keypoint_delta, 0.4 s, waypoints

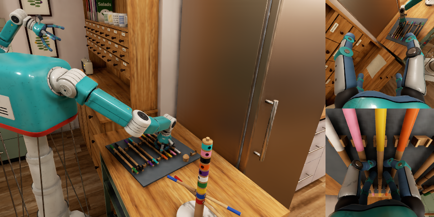R 11 773 1138, -16 97 20, -98 -18 10, 27, tips 0 -20 123, 20 0 123, 0 20 123, -20 0 123. L -618 173 1354, 83 55 11, 22 -14 -97, 126, tips 0 73 123, 73 0 123, 0 -73 123, -73 0 123. Base. Camera 1628, 1 41 91, 100 -2 0

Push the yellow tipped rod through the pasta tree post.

R500501500491497500508501499t500506500i495500500m500496500r504500500 L500500500 B500500500
